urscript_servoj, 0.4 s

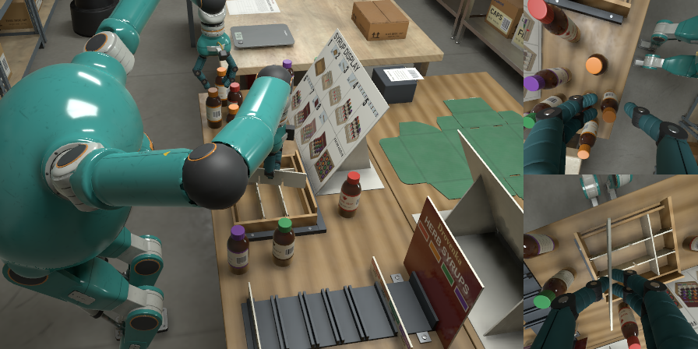R joints 142 72 -95 114 115 -80 -5, 452 -140 161, 2 6 -100, 29 95 7, 0, tips 0 -9 145, 12 7 146, -12 6 147. L joints 141 92 -86 132 -61 91 -100, 363 225 182, 0 0 -100, -98 -18 0, 37, tips 0 28 146, 12 -26 147, -12 -26 147. Torso joints 366. Base. Camera 291 -908 856, 13 73 -67, 99 -17 1
servoj([2.4751, 1.2630, -1.6601, 1.9973, 2.0141, -1.3972, -0.0865]) # right
rq_move(255) # right
set_thumb([0.000, -0.009, 0.145]) # right
set_index([0.012, 0.007, 0.146]) # right
set_middle([-0.012, 0.006, 0.147]) # right
servoj([2.4541, 1.6001, -1.4954, 2.3011, -1.0697, 1.5902, -1.7487]) # left
rq_move(180) # left
set_thumb([0.000, 0.028, 0.146]) # left
set_index([0.012, -0.026, 0.147]) # left
set_middle([-0.012, -0.026, 0.147]) # left
set_torso([0.366])
set_base([0.000, 0.000, 0.0000])

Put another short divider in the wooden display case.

servoj([2.4199, 1.0793, -1.6541, 1.9287, 1.9785, -1.3166, -0.2492]) # right
set_thumb([0.000, 0.002, 0.140]) # right
set_index([0.012, -0.001, 0.143]) # right
set_middle([-0.012, -0.003, 0.143]) # right
servoj([2.4518, 1.5994, -1.4967, 2.3023, -1.0711, 1.5874, -1.7481]) # left
set_base([0.000, 0.000, -0.0002])
